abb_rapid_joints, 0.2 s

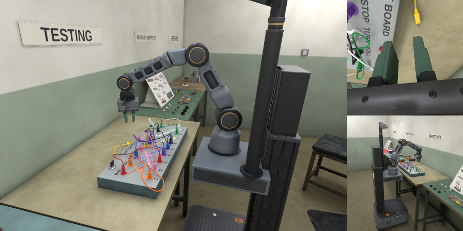R joints -13 23 95 -4 64 -101, 518 88 159, -1 -7 -100, 90 43 -4, 24. Torso joints 434. Base. Camera 35 958 532, 27 -90 -34, -96 -29 2
MoveAbsJ [-12.5,23.2,94.7,-4.4,63.6,-101.0], vmax, fine, tool0;
g_MoveTo 23.9;
Set_torso [433.9];
Set_base [0.0,0.0,0.0];

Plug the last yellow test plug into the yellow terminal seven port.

MoveAbsJ [-14.0,26.6,96.2,-10.7,57.6,-89.7], vmax, fine, tool0;
